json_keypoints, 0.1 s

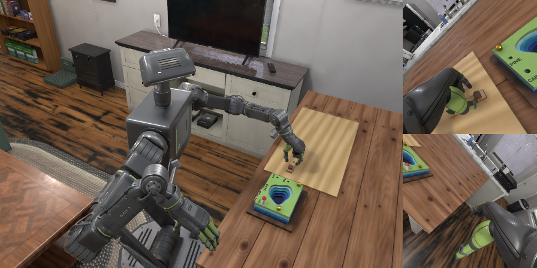R 301 -420 1085, -1 0 -100, 100 0 -1, 96, tips 15 -12 123, 21 106 124, 4 106 125, -13 107 122, -28 104 102. L 581 218 904, 0 0 -100, -97 26 0, 19, tips 15 -23 125, 15 -70 125, 6 -43 74, -10 -40 66, -22 -39 59. Base. Camera 447 -947 1829, -20 79 -58, 96 27 2
{"right": {"points": [302.1, -419.1, 1205.1, 243.3, -419.4, 1085.4, 359.3, -419.9, 1084.7], "thumb": [14.9, -12.1, 123.1], "index": [21.1, 105.7, 124.2], "middle": [3.9, 106.3, 125.3], "ring": [-12.5, 106.7, 121.6], "little": [-28.2, 104.4, 102.2]}, "left": {"points": [580.6, 218.4, 1023.7, 562.5, 223.1, 903.6, 599.9, 213.2, 903.8], "thumb": [14.8, -23.1, 124.6], "index": [15.0, -70.2, 125.2], "middle": [6.2, -43.4, 74.5], "ring": [-9.6, -39.8, 65.7], "little": [-21.6, -39.1, 59.3]}, "base": [0.0, 0.0, 0.000]}

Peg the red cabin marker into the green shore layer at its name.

{"right": {"points": [302.0, -419.0, 1205.1, 243.3, -419.4, 1085.4, 359.3, -419.8, 1084.7]}, "left": {"points": [581.3, 218.1, 1022.1, 562.9, 222.9, 902.1, 600.7, 212.9, 902.2], "thumb": [14.6, -22.9, 124.5], "index": [14.7, -70.5, 125.2], "middle": [6.1, -43.4, 74.5], "ring": [-9.7, -39.8, 65.8], "little": [-21.4, -39.1, 59.4]}}
